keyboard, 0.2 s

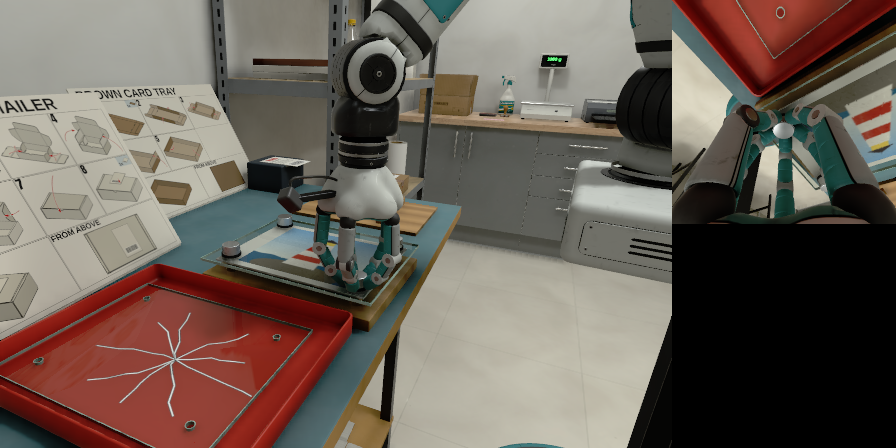R 35 255 505, 0 100 1, 37 -1 93, 19, tips 0 -18 147, 17 -7 146, 11 13 147, -9 15 147, -17 -4 146. Base. Camera 315, 1 34 94, 100 -3 0

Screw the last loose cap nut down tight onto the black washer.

> x14 thumb 0 -5 3 index 3 -7 4 middle 7 5 5 ring 1 10 6 little -7 2 5
